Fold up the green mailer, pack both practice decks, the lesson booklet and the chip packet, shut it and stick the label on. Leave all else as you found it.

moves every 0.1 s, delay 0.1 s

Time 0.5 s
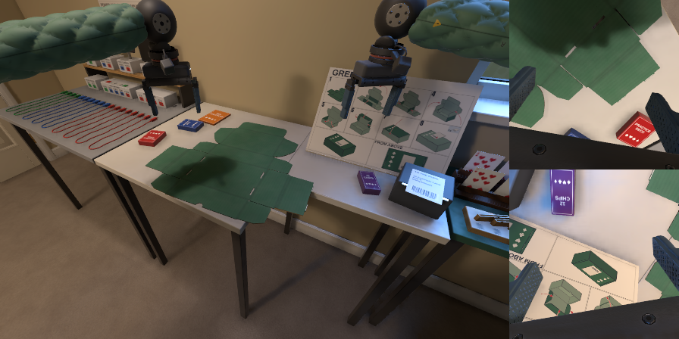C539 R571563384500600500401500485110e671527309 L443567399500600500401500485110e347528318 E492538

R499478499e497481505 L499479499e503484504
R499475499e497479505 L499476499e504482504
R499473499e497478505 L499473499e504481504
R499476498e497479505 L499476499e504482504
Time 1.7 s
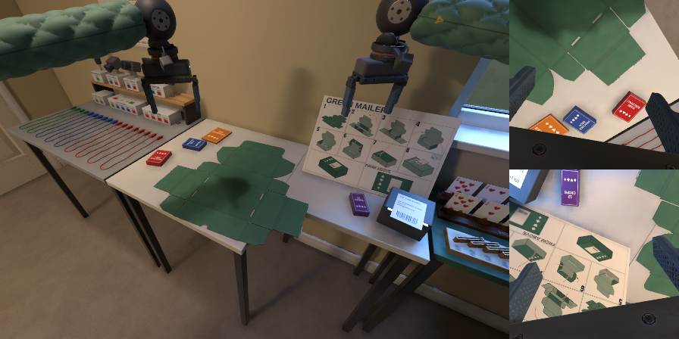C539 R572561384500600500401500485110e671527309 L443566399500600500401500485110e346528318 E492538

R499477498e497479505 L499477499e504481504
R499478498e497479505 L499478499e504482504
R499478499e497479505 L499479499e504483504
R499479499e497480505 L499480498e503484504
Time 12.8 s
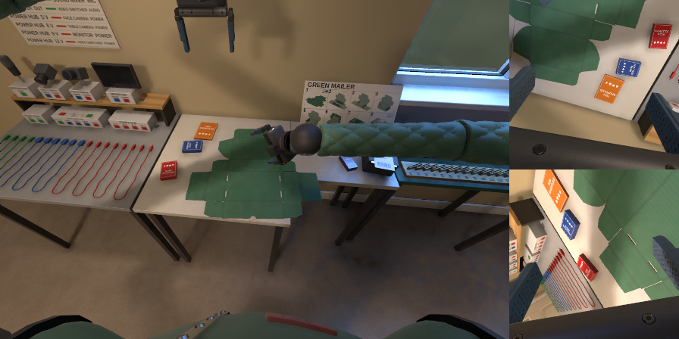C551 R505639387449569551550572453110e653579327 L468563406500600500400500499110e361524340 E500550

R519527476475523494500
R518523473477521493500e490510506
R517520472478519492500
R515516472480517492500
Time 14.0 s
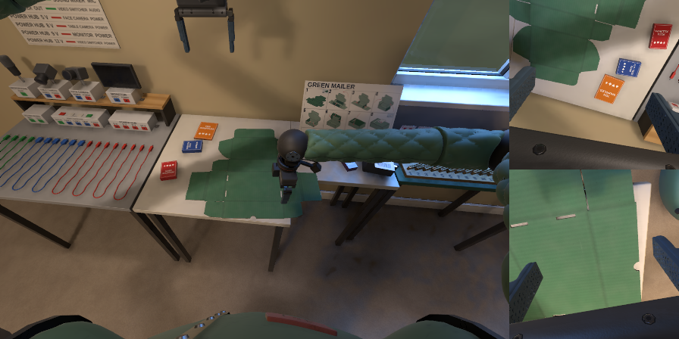C551 R523659359497600504503504400110e646586331 L468563406500600500400500499110e361524340 E500550

R502500494498502498500
R501499497499501499500
hold
hold
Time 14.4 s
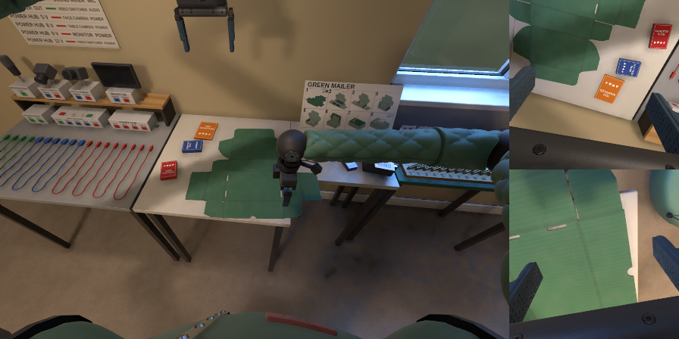C551 R524659357500600500500500400110e646586331 L468563406500600500400500499110e361524340 E500550

hold
hold
hold
R499498498
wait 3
L499524490
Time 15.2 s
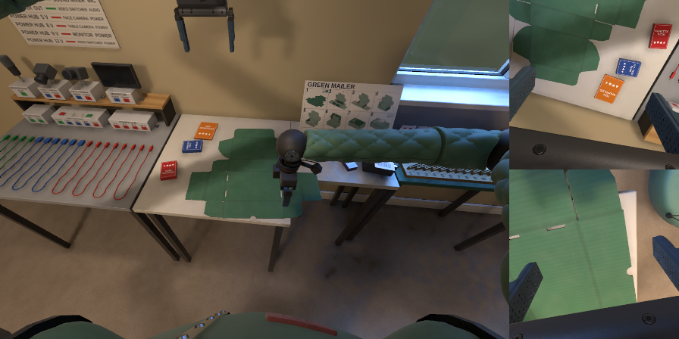C551 R524659357500600500500500400110e646586331 L468563406500600500400500499110e361524340 E500550

L499551481
L497566476e488532498
L497565476e490530498
L498562476e491531498
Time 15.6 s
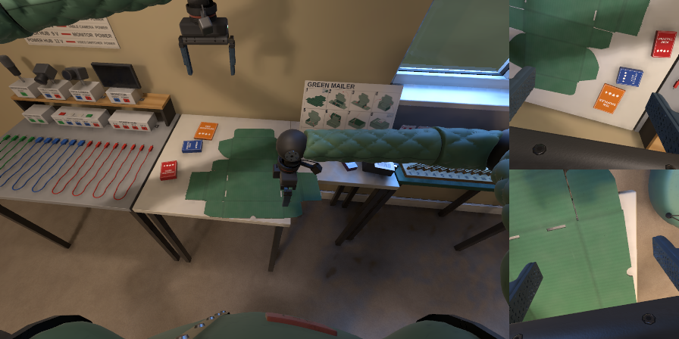C551 R524659357500600500500500400110e646586331 L467584399500600500400500499110e356535338 E500550

L499562476e495533500
L499562477e495531499
L499564477
L498564479
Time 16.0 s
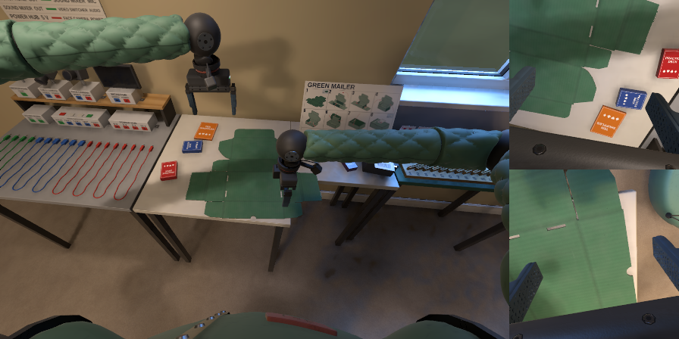C551 R524659357500600500500500400110e646586331 L467607391500600500400500500110e353544337 E500550

Re498501501 L499563481e500534500
L499565484e502532501
L500565488e505535502
L500567491e508537503
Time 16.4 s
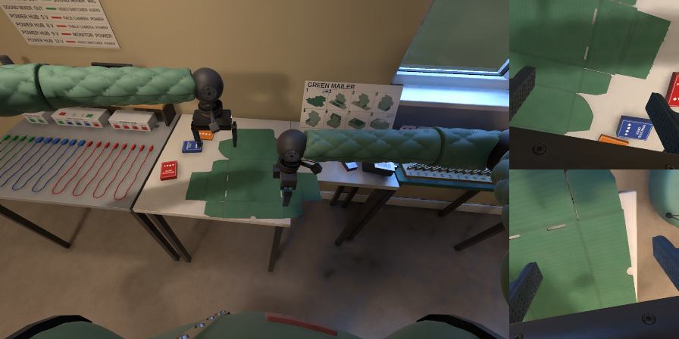C551 R524659357500600500500500400110e646587331 L466634384500600500400500499110e352557336 E500550

L500561495e508532503
L500539497
L500514498
hold
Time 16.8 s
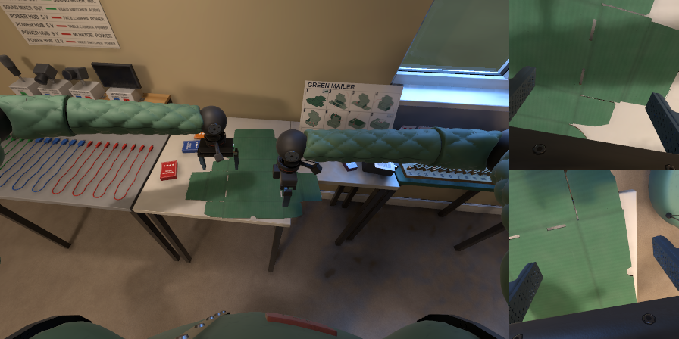C551 R524659357500600500500500400110e646587331 L466659382500600499400500499110e354569337 E500550

hold
hold
hold
L500498499
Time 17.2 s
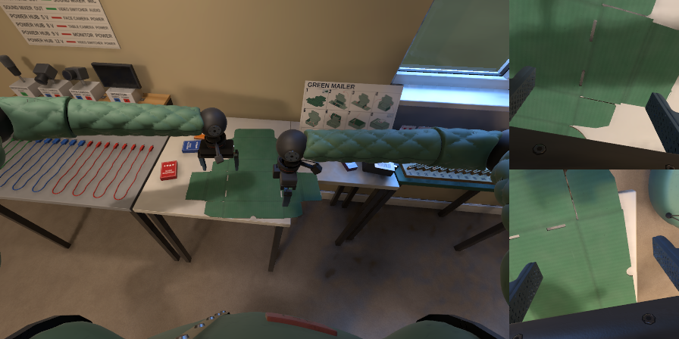C551 R524659357500600500500500400110e646587331 L466659382500600500400500499110e354569337 E500550

L500497499
hold
hold
hold
R484520499501500500500 L507513509496500500500
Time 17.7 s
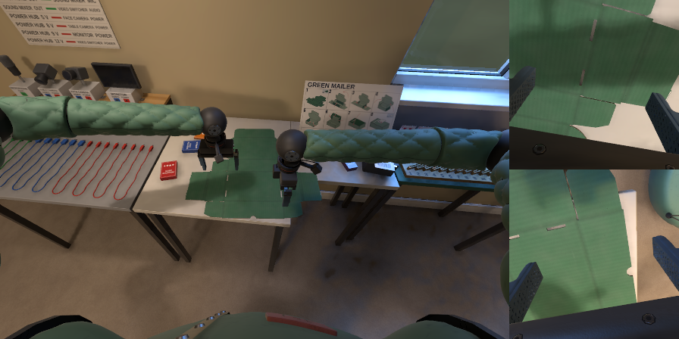C551 R524659357500600500500500400110e646587331 L466659382500600500400500499110e354569337 E500550

R470542500 L514527519491500500500
R470558500501499500500 L517537523488500500500
R481558501502499500500 L515538520489500500500e536525519
R492544498 L511540512492500500500e530526513
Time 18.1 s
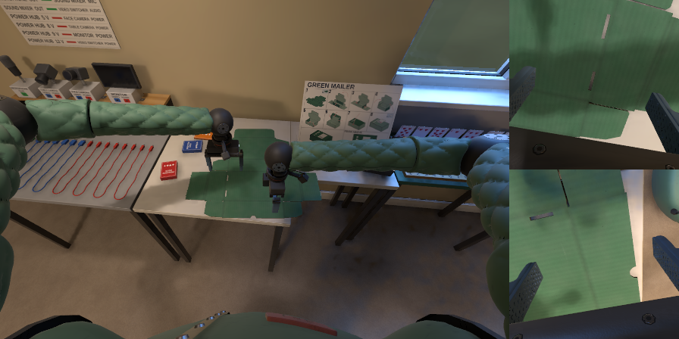C551 R515677357500600501501501400110e635600335 L472671389500599487400500500110e366577344 E500550

R498526497 L506538505495500500500e524525508
R500513497 L502529500e516520504
R499508498501500500500 L501519499e512515503
L500512500e509512502
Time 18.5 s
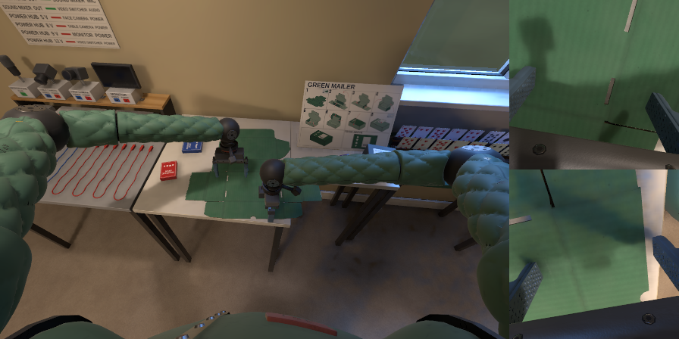C551 R513688357500600502501502400110e633603333 L474685391500598479400500500110e371584345 E500550

R499502500500500500496 L500510500e508509502
R500502501 L500506500
R500502501500500500496 L499504499500500500500
R500503501500500500496
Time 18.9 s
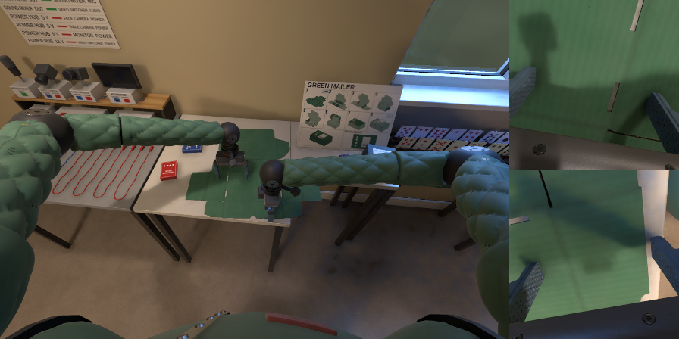C550 R513689358500600503501503400105e633604334 L474688392500598480400500500110e372586346 E500550

R500504502
R500505501500500500496
R500506501499500500496
R500502501491500500500
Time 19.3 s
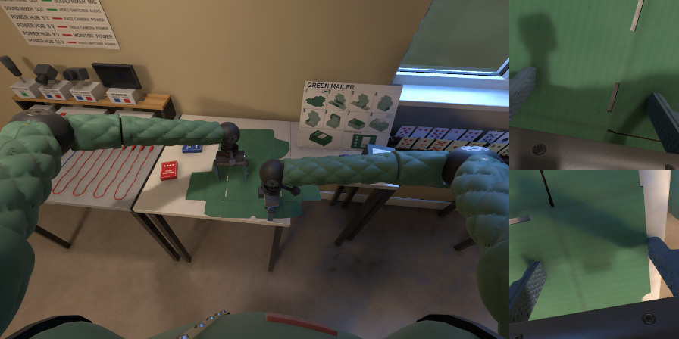C550 R513689358500600503501503400101e633604335 L474688393500598480400500500110e372586347 E500550

R500498501482500500496
R500496502478500500500
R500495503477501500496e486499510
R500496505477501500500
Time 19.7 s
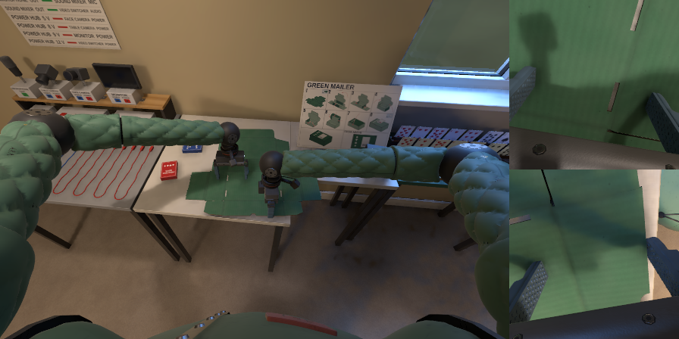C550 R513686359500598482502482402097e630602338 L474688393500598480400500499110e372586347 E500550

R500496505477501500496
R500496505478501500496
R500496505478501499497
R500499503485500499500
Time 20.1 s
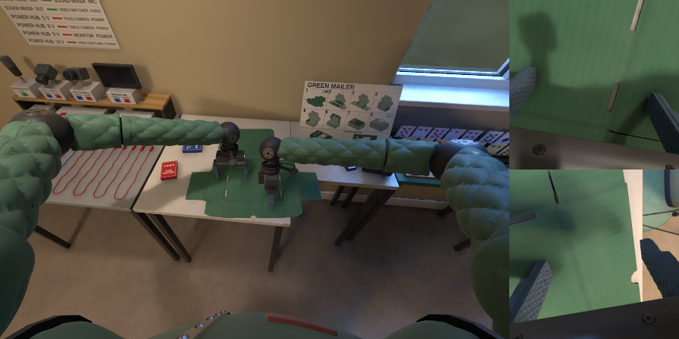C550 R513682361500588453501453412085e625603341 L474688393500598480400500499110e372586346 E500550

R500502500494500500500
hold
hold
R501496499508500500524
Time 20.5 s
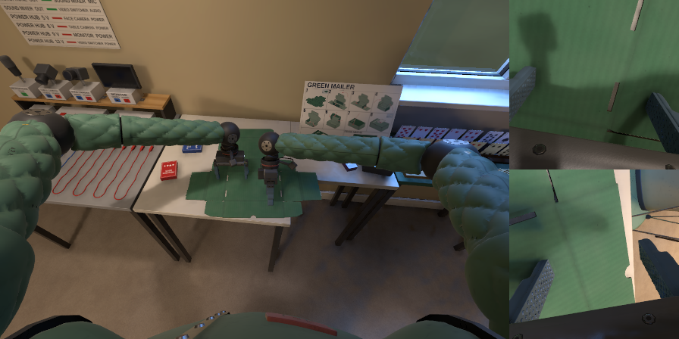C550 R513682362501584446501446416085e624604341 L474688393500598480400500499110e372586346 E500550

R501488499516500500500
R500481499521500500500
R500478498522500500500e514481499
R499477499521500500500
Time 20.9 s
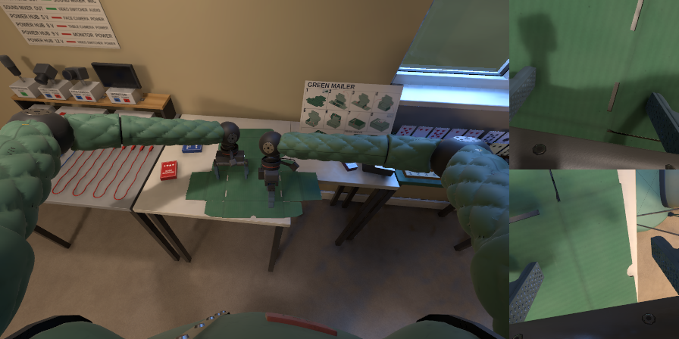C551 R513677361501594467501467406109e630597339 L474688392500598480400500499110e372585346 E500550

R500480499519500500500
R499487499513500500500
hold
hold
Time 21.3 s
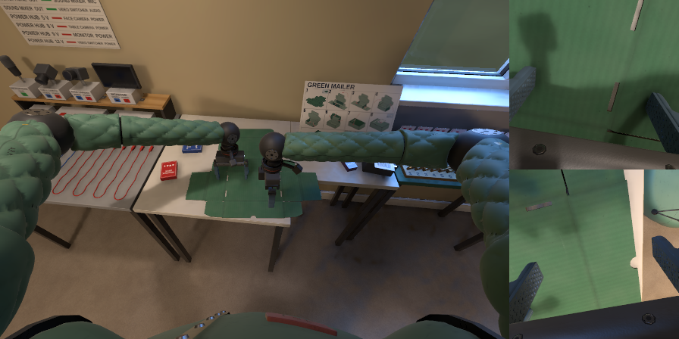C550 R513671361501599488501488401109e633594339 L474688393500598480400500499110e372586346 E500550

hold
R500499499
hold
R501513496504500500500
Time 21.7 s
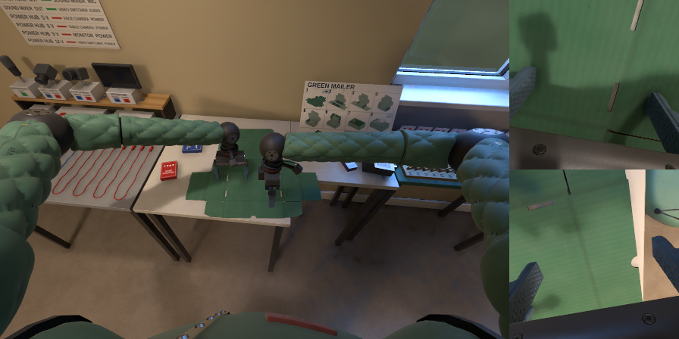C551 R513671361501599488501488401109e633594339 L474688392500598480400500499110e372585346 E500550

R501537490512500501500
R501547487513500501500
R500536492508500500500e497517495
R499521497
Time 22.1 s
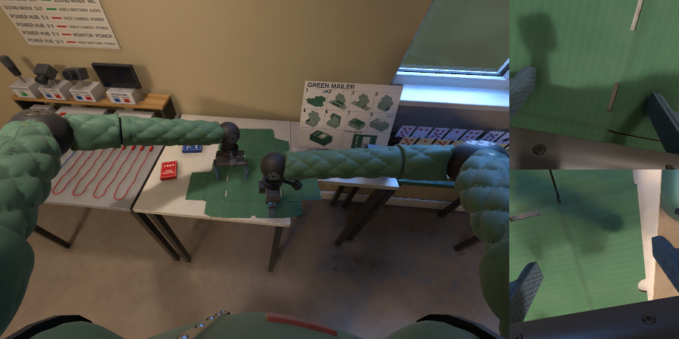C550 R513684358500600501501501400109e634600335 L474688393500598480400500499110e372585346 E500550

R499511499
R500506499
hold
R501502500500500500496
hold
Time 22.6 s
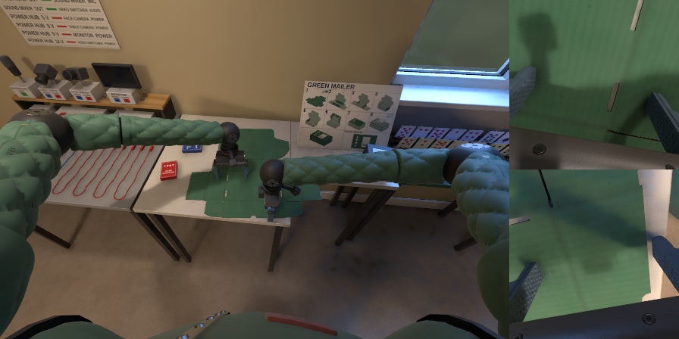C550 R513689358500600503501503400109e633602335 L474688393500598480400500499110e372585346 E500550

R501503501500500500496
R501504501500500500496
R500505501500500500496
R500506501
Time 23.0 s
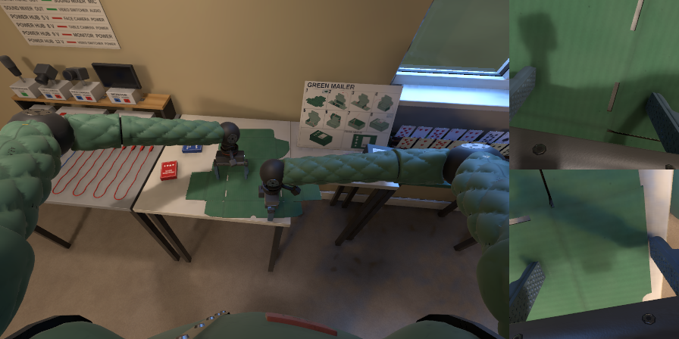C550 R513689359500600503501503400104e633602336 L474688393500598480400500499110e372586346 E500550

R501505501495500500496
R501500501487500500500
R500497502480500500496
R500496503477500500500
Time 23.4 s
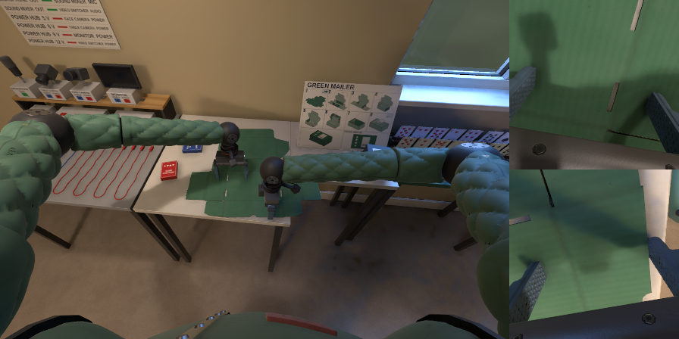C550 R513688359500600496501496400101e632602337 L474688393500598480400500499110e372586347 E500550

R500496504477500500496
R500496504477500500496
R500496504477500500496
R500497504478500500496
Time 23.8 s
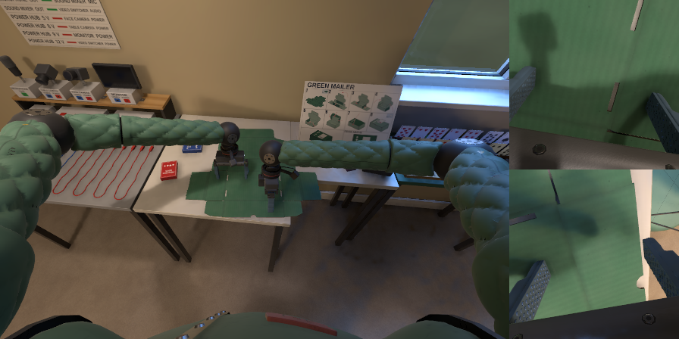C550 R513684361500594466501466406092e628601339 L474688393500598480400500499110e372586346 E500550

R500498503482500500500
R500501500490501500500
hold
hold
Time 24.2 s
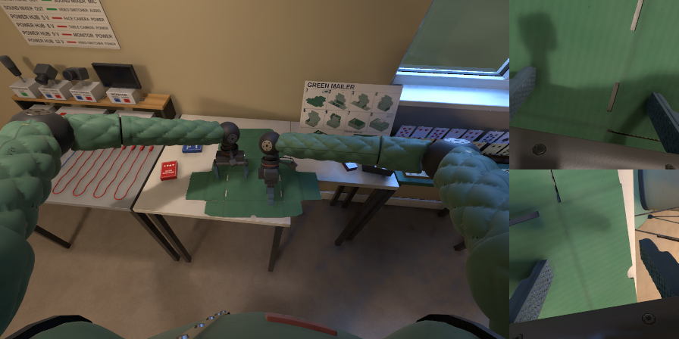C550 R513682362500584446501446416086e624603341 L474688393500598480400500499110e372586346 E500550

R501497498507500500522e502493502
R500489498516500500500
R500481499521500500500
R500477499521500500500
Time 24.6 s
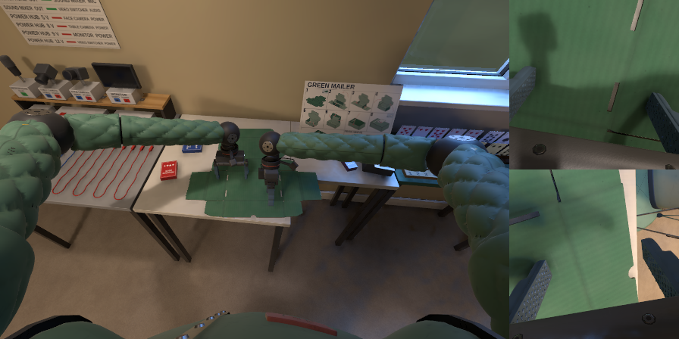C551 R513679362500591459501459409109e628598340 L474688392500598480400500499110e372585346 E500550

R500477499521500500500
R500480499520500500500
R499487499513500500500
R500494499
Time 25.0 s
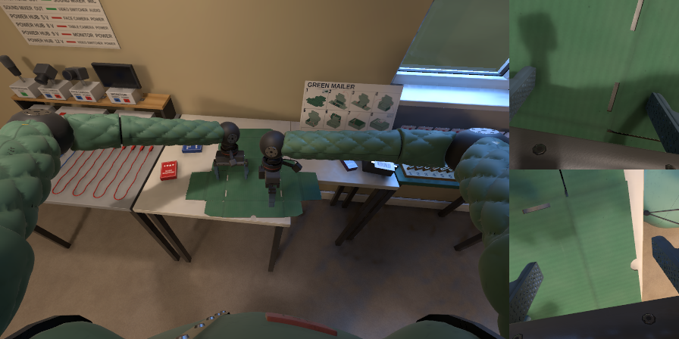C551 R513672362500599484501484401108e632593339 L474688392500598480400500499110e372585346 E500550

hold
hold
hold
hold
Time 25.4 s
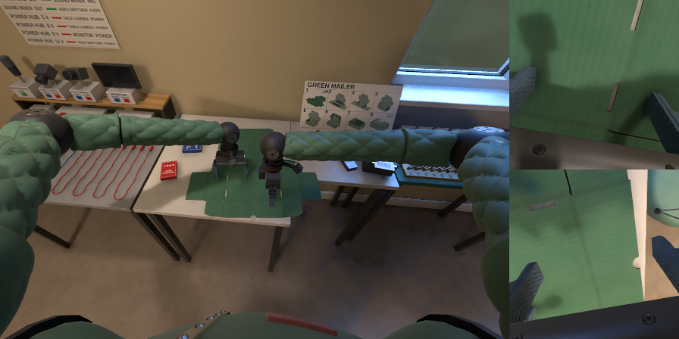C551 R513670362500599488501488401108e633593339 L474688392500598480400500499110e372585346 E500550

R499511492504500500500
R499523486509500500500
R500532487510500500500
R500531494509500501500e498515495
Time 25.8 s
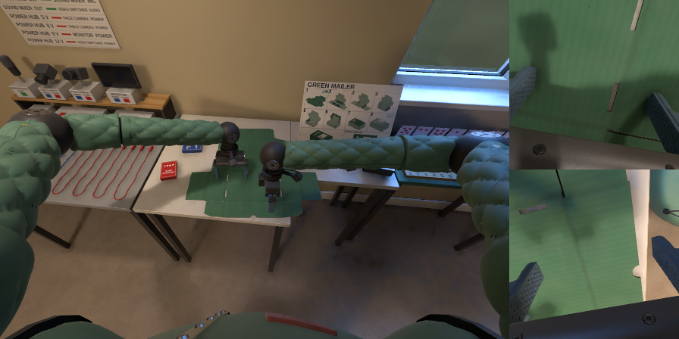C551 R513677358500600496501496400108e634595338 L474688392500598480400500499110e372585346 E500550

R500528497506500500500
R500520499
R500514499
R500508499
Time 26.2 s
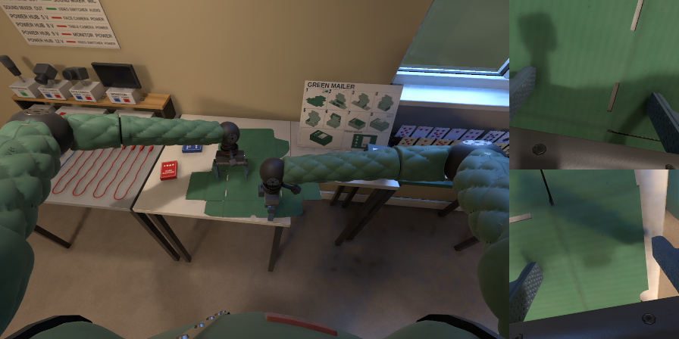C550 R513687358500600503501503400108e633600336 L474688393500598480400500499110e372585346 E500550

R500504499
R500502500500500500496
R500503500
R500503501500500500496
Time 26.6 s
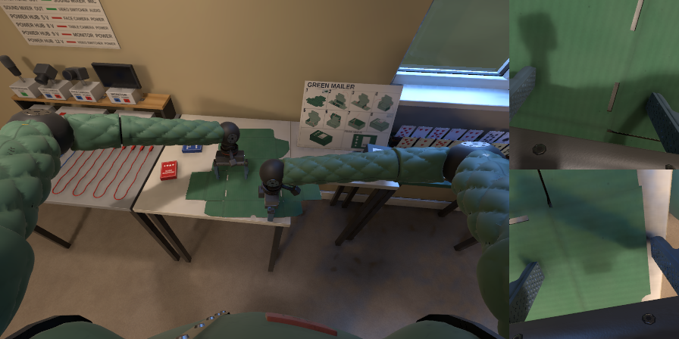C550 R513688358500600503501503400104e633601336 L474688393500598480400500499110e372585346 E500550

R500504501500500500496
hold
R500506500500500500496
R500506500499500500500
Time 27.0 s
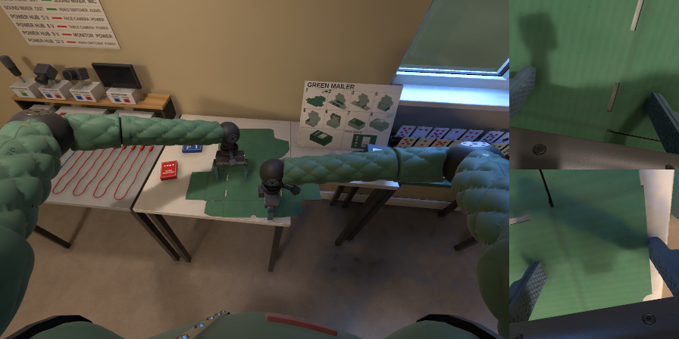C550 R513688359500600503501503400100e633601336 L474688393500598480400500499110e372586346 E500550

R500503501491500500495
R500499502482500500500
R500496502478500500500
R500496504477500500500
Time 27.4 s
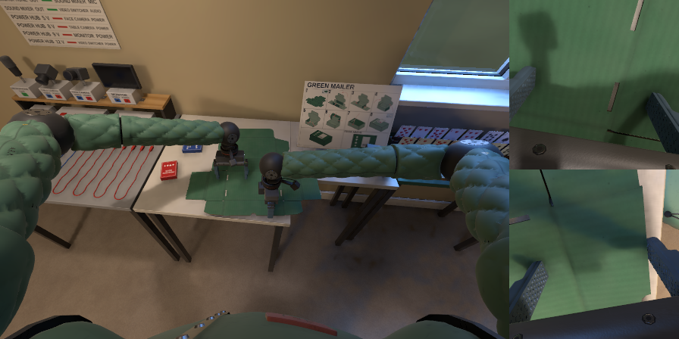C550 R513687359500599489502489401098e632601338 L474688394500598481400500499110e372586347 E500550

R500496505477500500496
R499497506477501500500
R499497507477501500496e481506509
R499498507479501500496
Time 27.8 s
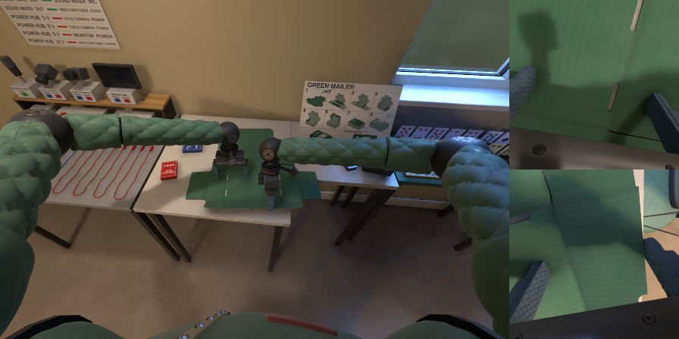C550 R513683361501591459502459409093e628601340 L474688394500598481400500499110e372586347 E500550

R499501505487501500495
hold
hold
hold
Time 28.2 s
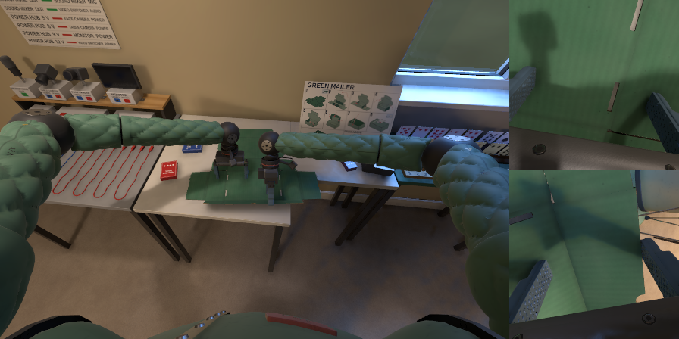C550 R513681362501584445503445416088e623602342 L474688394500598481400500499110e372586347 E500550

R500499498510502500500
R500494495521502500508
R500496491532501500500
R500500488539500500500
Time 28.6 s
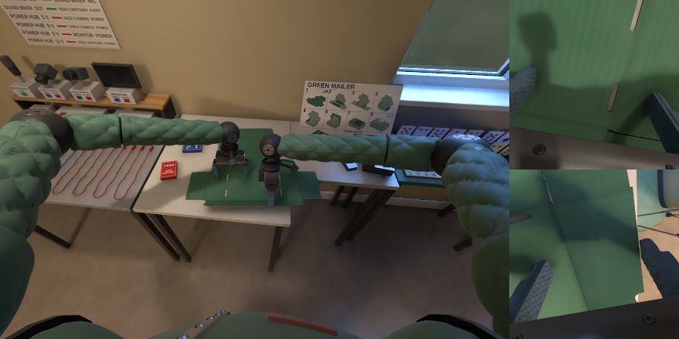C551 R513681360500593462501462407090e627599340 L474688393500598480400500499110e372585346 E500550

R500505486540500500500e514491494
R500504489538500500500e508496496
R500502496535500501500e502503496
R499500503530500501500
